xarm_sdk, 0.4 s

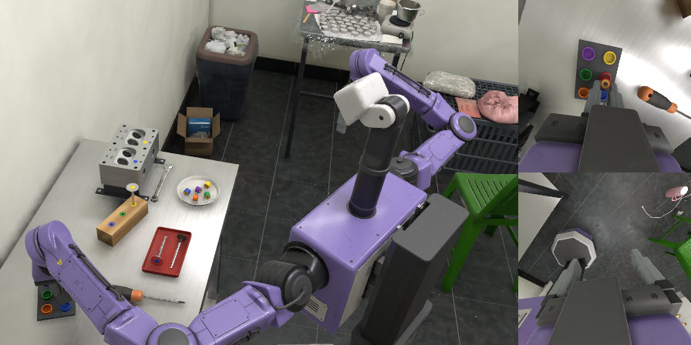R 332 -423 135, 0 0 -100, 0 -100 0, 94. L 480 526 49, 18 -12 -98, -56 -83 0, 17. Camera -304 906 1140, 44 -61 -66, -76 -65 10
right.set_servo_cartesian([331.7, -422.6, 134.8, 180.0, 0.0, 0.0])
right.set_gripper_position(850)
left.set_servo_cartesian([479.9, 526.2, 48.8, -179.9, -12.2, -34.3])
left.set_gripper_position(156)

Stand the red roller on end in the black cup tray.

right.set_servo_cartesian([331.6, -422.9, 134.7, 180.0, 0.0, 0.0])
left.set_servo_cartesian([481.7, 523.6, 37.7, -179.9, -12.2, -34.8])
left.set_gripper_position(116)
